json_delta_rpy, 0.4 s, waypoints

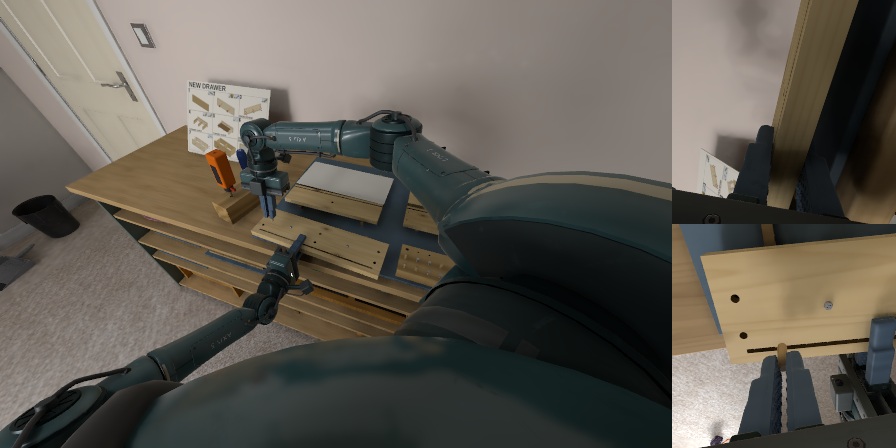R 562 -207 114, -10 15 -98, -82 -57 0, 6. L 472 -244 44, 49 -87 0, 0 0 -100, 18. Base. Head -40 46. Camera 91 -51 548, 53 -45 -72, -64 -77 0

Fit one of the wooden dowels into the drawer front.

{"right": {"position": {"x": 32.0, "y": 25.2, "z": -17.4}, "rotation": {"roll": 0.2, "pitch": -0.4, "yaw": -4.3}, "grip": 0.00}, "left": {"position": {"x": 0.2, "y": 0.2, "z": -1.4}, "rotation": {"roll": 0.4, "pitch": 0.3, "yaw": -0.1}, "grip": 0.00}, "base": {"forward": 0.3, "left": 0.0, "turn_left": 0.0}}
